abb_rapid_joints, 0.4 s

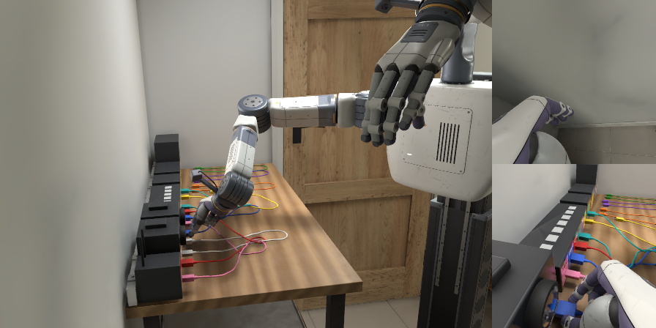R joints 88 53 -114 95 -128 99 5, 556 -454 41, 48 -31 -82, -57 -82 -2, 6, tips 14 33 124, 15 62 126, 7 46 63, -10 44 55, -22 42 50. L joints 111 35 -72 85 76 -98 47, 601 171 433, 0 0 -100, -100 0 0, 96, tips 15 12 123, 21 -106 124, 4 -106 125, -13 -107 122, -28 -104 102. Torso joints 696. Base. Camera 1104 463 551, -61 -74 -29, -77 64 -2
T_ROB_R: MoveAbsJ [88.2,53.0,-113.7,95.3,-128.5,98.7,5.3], vmax, fine, tool0;
T_ROB_R: g_MoveTo 6.1;
T_ROB_R: Set_thumb [13.8,32.6,124.3];
T_ROB_R: Set_index [15.3,61.9,125.8];
T_ROB_R: Set_middle [6.9,45.6,62.9];
T_ROB_R: Set_ring [-10.0,43.7,55.4];
T_ROB_R: Set_little [-21.9,41.7,50.3];
T_ROB_L: MoveAbsJ [111.4,35.1,-71.7,85.2,76.5,-97.9,47.1], vmax, fine, tool0;
T_ROB_L: g_MoveTo 96.0;
T_ROB_L: Set_thumb [15.1,12.0,123.1];
T_ROB_L: Set_index [21.1,-105.7,124.2];
T_ROB_L: Set_middle [4.0,-106.2,125.3];
T_ROB_L: Set_ring [-12.5,-106.9,121.5];
T_ROB_L: Set_little [-28.1,-104.4,102.2];
Set_torso [695.6];
Set_base [0.0,0.0,0.0];

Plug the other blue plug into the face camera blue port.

T_ROB_R: MoveAbsJ [87.9,52.4,-113.6,93.0,-128.6,97.6,4.3], vmax, fine, tool0;
T_ROB_R: g_MoveTo 0.0;
T_ROB_R: Set_thumb [21.0,62.5,111.6];
T_ROB_R: Set_index [21.5,31.7,111.8];
T_ROB_R: Set_middle [6.9,45.6,63.0];
T_ROB_R: Set_ring [-10.1,43.9,55.0];
T_ROB_R: Set_little [-21.5,41.7,50.4];
T_ROB_L: MoveAbsJ [111.4,34.7,-71.8,84.7,76.4,-97.8,47.0], vmax, fine, tool0;
Set_base [0.1,0.0,0.0];
